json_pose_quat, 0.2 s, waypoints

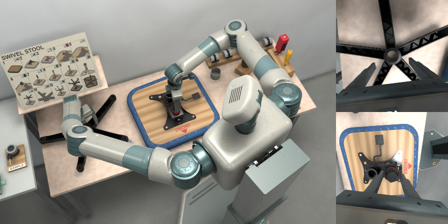R 505 -21 189, -1 0 -100, -92 40 0, 60. L 712 419 90, 0 0 -100, 1 -100 0, 122. Base. Camera -286 512 1784, 42 -26 -87, -58 -82 -4
{"right": {"position": [0.505, -0.021, 0.189], "rotation": [0.003, 0.548, -0.837, -0.001], "gripper": 0.060}, "left": {"position": [0.712, 0.419, 0.090], "rotation": [0.000, 1.000, 0.004, -0.001], "gripper": 0.122}, "base": [0.000, 0.000, 0.000]}

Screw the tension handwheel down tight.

{"right": {"position": [0.506, -0.021, 0.190], "rotation": [0.003, 0.885, -0.465, 0.001]}, "left": {"position": [0.713, 0.418, 0.091], "rotation": [0.000, 1.000, 0.000, -0.001]}}
